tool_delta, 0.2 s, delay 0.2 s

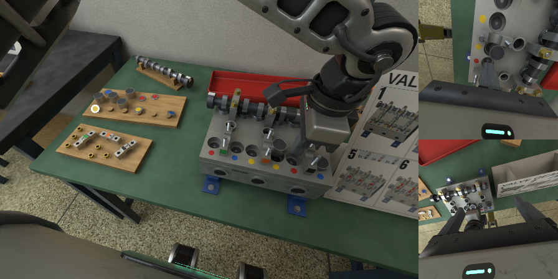R 279 112 296, 0 100 0, 97 0 -25, 110. L 177 312 210, 0 100 0, 26 0 97, 0. Base. Head 14 53. Camera 462, 0 80 60, 100 0 0

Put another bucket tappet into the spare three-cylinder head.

R500500500 L508500500 B500500500
